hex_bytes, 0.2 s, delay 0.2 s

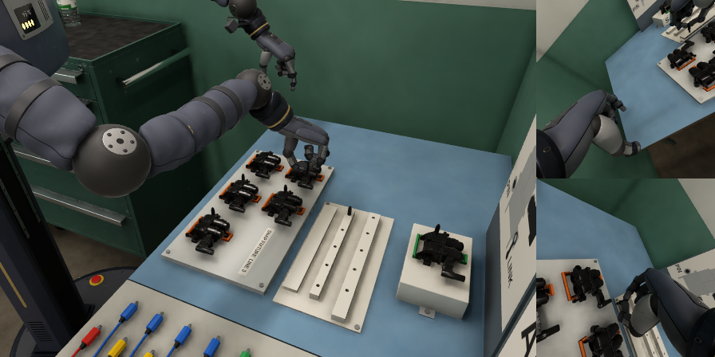R 79 484 698, 8 98 -16, 97 -4 24, 0, tips 18 37 106, 19 54 109, 7 45 63, -10 43 56, -22 41 51. L 21 429 1038, 1 100 0, -91 1 41, 45, tips 15 -6 124, 15 -87 125, 6 -44 74, -10 -40 66, -22 -39 60. Base. Camera 552, -1 59 81, 100 2 0

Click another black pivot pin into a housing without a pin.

A1578979A800800800FF6800800800800800800800800800800800800800800800800800800800800800893800800800800800800800800800800800800800800800800800800
